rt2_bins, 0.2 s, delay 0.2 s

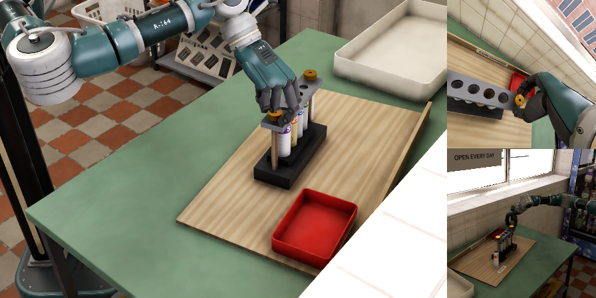R 604 -385 182, -1 0 -100, 71 -70 -1, 32, tips 15 23 124, 24 70 125, 6 71 125, -10 40 64, -21 39 58. Base. Camera 530 -1219 748, -3 79 -61, 100 -1 -5

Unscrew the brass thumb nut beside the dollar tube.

0 128 128 128 128 128 67 199 128 127 128 128 127 129 128 127 128 128 128 128 128 128 128 128 128 128
